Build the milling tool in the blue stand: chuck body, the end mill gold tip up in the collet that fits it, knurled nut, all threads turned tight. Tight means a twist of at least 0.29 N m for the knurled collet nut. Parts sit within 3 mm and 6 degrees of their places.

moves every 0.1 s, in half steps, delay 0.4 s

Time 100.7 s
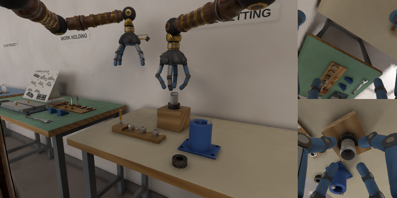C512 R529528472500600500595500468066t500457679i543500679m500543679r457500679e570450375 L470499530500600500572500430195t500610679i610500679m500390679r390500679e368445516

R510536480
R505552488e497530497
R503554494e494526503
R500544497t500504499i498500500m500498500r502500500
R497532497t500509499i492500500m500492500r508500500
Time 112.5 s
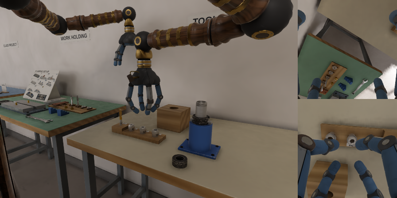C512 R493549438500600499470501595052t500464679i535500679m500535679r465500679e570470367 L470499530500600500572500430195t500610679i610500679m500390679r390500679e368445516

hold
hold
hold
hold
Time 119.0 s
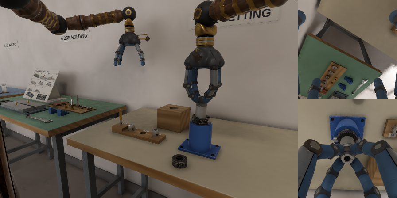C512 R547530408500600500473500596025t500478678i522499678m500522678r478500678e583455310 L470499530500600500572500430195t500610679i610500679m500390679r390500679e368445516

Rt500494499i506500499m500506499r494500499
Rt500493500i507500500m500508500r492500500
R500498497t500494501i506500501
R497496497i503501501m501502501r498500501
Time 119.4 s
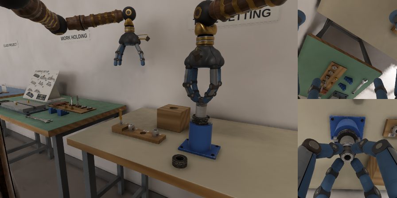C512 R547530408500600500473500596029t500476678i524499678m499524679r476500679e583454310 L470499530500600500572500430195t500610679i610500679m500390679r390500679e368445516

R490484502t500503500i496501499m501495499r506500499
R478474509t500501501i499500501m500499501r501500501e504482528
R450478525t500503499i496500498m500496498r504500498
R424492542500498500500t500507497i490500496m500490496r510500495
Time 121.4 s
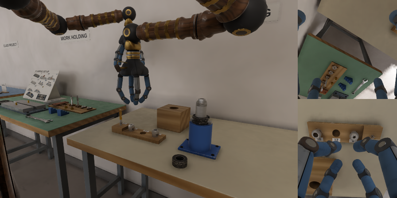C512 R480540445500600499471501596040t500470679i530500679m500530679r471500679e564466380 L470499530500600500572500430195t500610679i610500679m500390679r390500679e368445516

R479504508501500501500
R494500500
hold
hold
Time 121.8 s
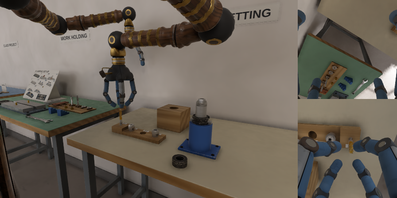C512 R464545454501600499471501596040t500470679i530500679m500530679r471500679e551471395 L470499530500600500572500430195t500610679i610500679m500390679r390500679e368445516

R507514501
R512534505t500503500i497500500m500497500r502500500
R509552505t500508500i491500500m500492500r508500500
R504558501t500512500i488500500m500488500r512500500
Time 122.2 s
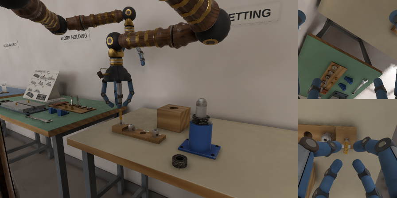C512 R462546455500600500471500596040t500470679i530500679m500530679r471500679e549470397 L470499530500600500572500430195t500610679i610500679m500390679r390500679e368444516

R500550497t500509500i491500500m500491500r509500500e493522496
R500532497t500506497i490500495m500490495r509500495
R500514497t500502500i497500500m500497500r502500500
Rt500503499i495500498m500495498r505500498
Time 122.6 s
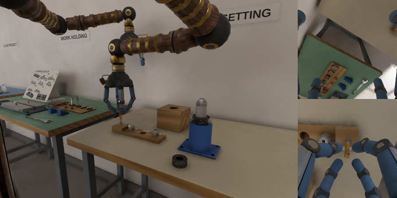C512 R464555456500600500471500596031t500475679i525500679m500526679r474500679e548474396 L470499530500600500572500430195t500610679i610500679m500390679r390500679e368445516

R500498497t500509496i487500494m500488494r513500494
Rt500501501i500500501m500500501r500500501
Rt500498501i501500501m500502501r498500501
Rt500506497i490500494m500490495r510500495
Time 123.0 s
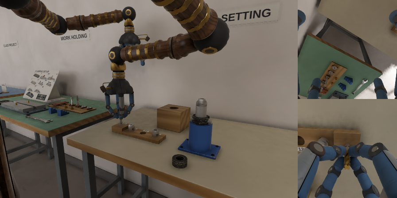C512 R464561456500600500471500596014t500483678i516500678m500516678r483500677e547478395 L470499530500600500572500430195t500610679i610500679m500390679r390500679e368444516

Rt500516490i477500484m500477485r522500485
Rt500520487i471500479m500472480r528500480
Ri473500481
hold
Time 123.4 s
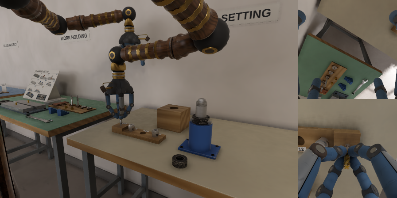C512 R464561456500600500471500596011t500484678i515500678m500515678r484500678e547478395 L470499530500600500572500430195t500610679i610500679m500390679r390500679e368444516

hold
R500478497
R501456496500498500500
R507430493500494500500e514462505
R515412489500488500500e523448502
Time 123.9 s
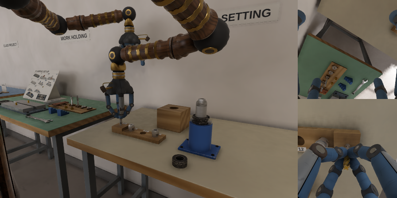C512 R464561456500600500471500596006t500487677i512500676m500512676r487500676e547478395 L470499530500600500572500430195t500610679i610500679m500390679r390500679e368444516

R532406480500484500500e533446487
R547412470500482500500e544450470
R559422462500480500500e550450457
R568428459500480500500
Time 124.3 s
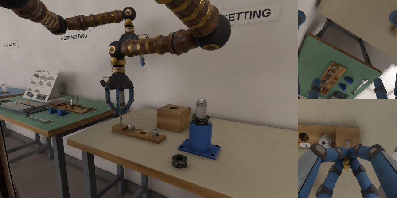C512 R465552456500600500469500595006t500487677i512500676m500512676r487500676e549473395 L470499530500600500572500430195t500610679i610500679m500390679r390500679e368445516

R573436456497480500500
R576442453497480500500
R580448451499482499500
R581452450499482499500e547466419
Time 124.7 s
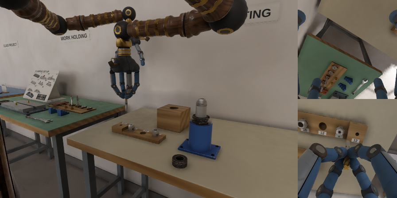C512 R474534450500600501456499590005t500487677i512500676m500512676r487500676e559462389 L470499530500600500572500430195t500610679i610500679m500390679r390500679e368445516

R584456450499482499500e544466413
R585460448499482499500e540472409
R585464448499480499500e534476409
R585466448497480500500e531480404
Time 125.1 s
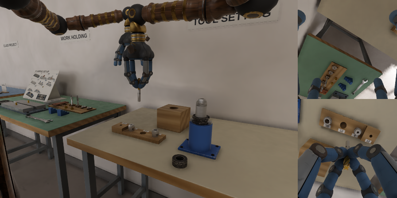C512 R488522442500600501445499584005t500487677i512500676m500512676r487500676e570454374 L470499530500600500572500430195t500610679i610500679m500390679r390500679e368445516

R585470448499482501500e523482404
R587472447500482500500e517480404
R588478445499482499500
R590482447499482499500
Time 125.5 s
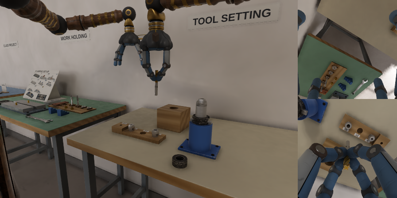C512 R509512430500600501432500574005t500487677i512500676m500512676r487500676e579448354 L470499530500600500572500430195t500610679i610500679m500390679r390500679e368445516

R587490447499482499500
R581498450499482499500e499498418
R561512463500486500500e496500442
R536520476501490499500e496512463
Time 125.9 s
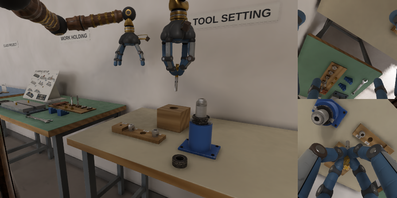C512 R528506419500600500422499563005t500487677i512500676m500512676r487500676e584444331 L470499530500600500572500430195t500610679i610500679m500390679r390500679e368445516

R514514488
hold
hold
R499498499
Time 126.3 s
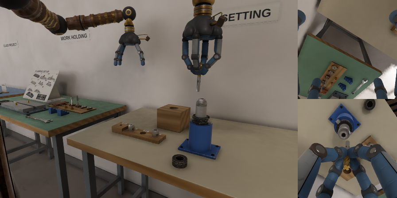C512 R545506409499600500415499553005t500487677i512500676m500512676r487500676e584444313 L470499529500600500572500430195t500610679i610500679m500390679r390500679e368445516

hold
R500504497
R501510496
R501512496
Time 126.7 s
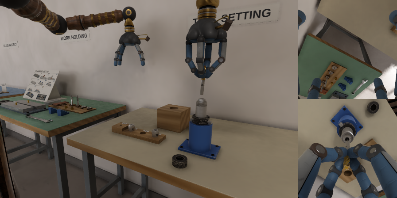C512 R547508408500600500414500551005t500487677i512500676m500512676r487500676e584446310 L470499530500600500572500430195t500610679i610500679m500390679r390500679e368445516

R500512497i475499482
R499514499
R499520499
R497530500
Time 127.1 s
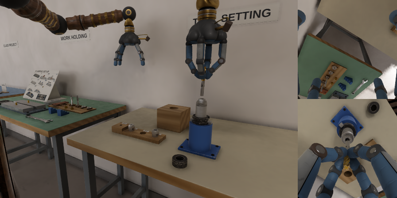C512 R548510408500600500414500551005t500487677i512500676m500512676r487500676e584447310 L470499530500600500572500430195t500610679i610500679m500390679r390500679e368445516

R497540500
R497546497
R497544497e497518506
R499536499e499514504
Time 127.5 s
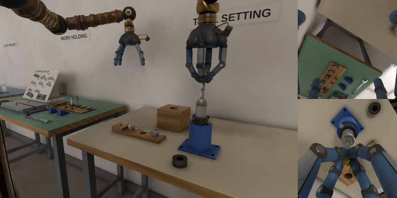C512 R548513408500600500414500551005t500487677i512500676m500512676r487500676e583449310 L470499530500600500572500430195t500610679i610500679m500390679r390500679e368444516

R499524499
R500512497500500500500
R500502497
hold
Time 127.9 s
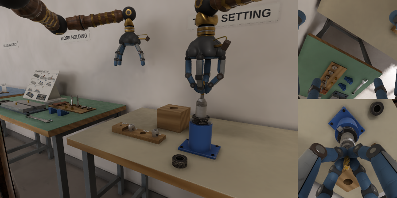C512 R547523408500600500414500551005t500487677i512500676m500512676r487500676e583454310 L470499530500600500572500430195t500610679i610500679m500390679r390500679e368445516

hold
R500500497t500514491i481500488m501480487r520501487
Rt500505497i493500496m500493496r507500496
R500498497t500499500i501500500m500501500r499500500
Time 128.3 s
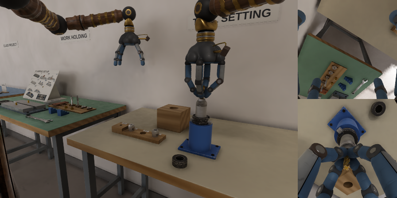C512 R547526408500600500414500551005t500487677i512500676m500512676r487500676e582455310 L470499529500600500572500430195t500610679i610500679m500390679r390500679e368445516

Rt500499500i501500500m500501500r499500500
R500498497t500498500i501500500m500501500r499500500
Rt500498499i502500499m500502499r498500499
R499498499t500494500i507500500m500506500r494500500
Rt500487501i515500501m500516501r485500501
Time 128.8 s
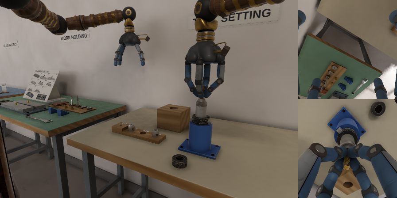C512 R547526408500600500414500551008t500486677i513500677m500513676r486500676e583455310 L470499530500600500572500430195t500610679i610500679m500390679r390500679e368445516

Rt500484502i518500502m500518502r482500502
Rt500487501i514500502m500514502r487500502
Rt500493501m500508502r493500502
Rr497500501
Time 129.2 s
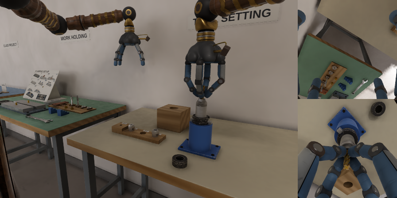C512 R547526408500600500414500551014t500483677i516500676m500516676r483500676e583455310 L470499530500600500572500430195t500610679i610500679m500390679r390500679e368445516

R500488497t500495501i506500501m500506501r494500501
R500470497t500490500i511500500m500511500r489500500
R494448495500496500500t500488500i512500500m500512500r488500500
R487426488500488500500t500492500i509500500
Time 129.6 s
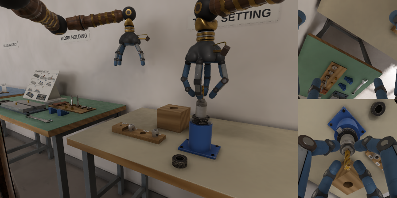C512 R547526408500600500414500551046t500467678i532500678m500532678r467500678e583455310 L470499530500600500572500430195t500610679i610500679m500390679r390500679e368445516

R470432470500480500500
R449462446500474500500e499476472
R438502432499468501500e496496463
R440536432499466501500
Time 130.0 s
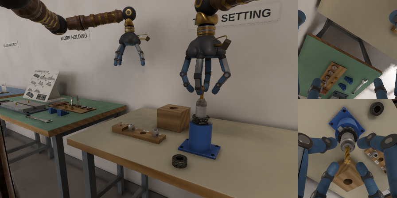C512 R547520408500600500413500550066t500457679i542500678m500542679r458500679e583452310 L470499530500600500572500430195t500610679i610500679m500390679r390500679e368445516

R446562440499466501500
R455580451499466501500
R464588462500468500500
R470594470500468500500
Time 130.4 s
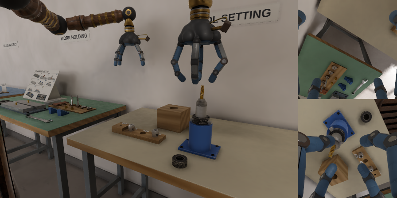C512 R538511398501600500405500533074t500454679i547500679m500547679r453500679e583447304 L470499530500600500572500430195t500610679i610500679m500390679r390500679e368445516

R478596477500466500500
R484598482500466500500
R488598486500468500500
R493596490500470500500
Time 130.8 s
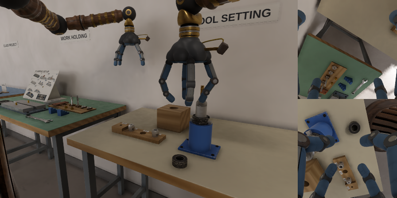C512 R528528387500600500400500507074t500454679i547500679m500547679r453500679e580457297 L470499530500600500572500430195t500610679i610500679m500390679r390500679e368445516

R495582493500474500500
R496560496500480500500
R497536497501488499500
hold
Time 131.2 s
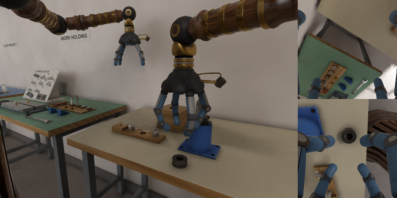C512 R525550383500600500402500482074t500454679i547500679m500547679r453500679e578466295 L470499529500600500572500430195t500610679i610500679m500390679r390500679e368445516

R500500497
R500498497500500500500
hold
hold
